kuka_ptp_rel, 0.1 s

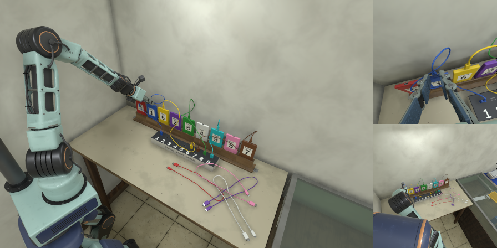R joints -55 27 -34 117 -43 -4 61, 597 234 189, 68 15 -72, 22 -97 0, 24. Torso joints 347. Base. Camera -19 -635 865, 57 53 -62, 70 -72 3

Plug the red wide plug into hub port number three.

PTP_REL {A1 1.51, A2 -3.13, A3 2.15, A4 1.17, A5 -0.64, A6 3.20, A7 -0.34}
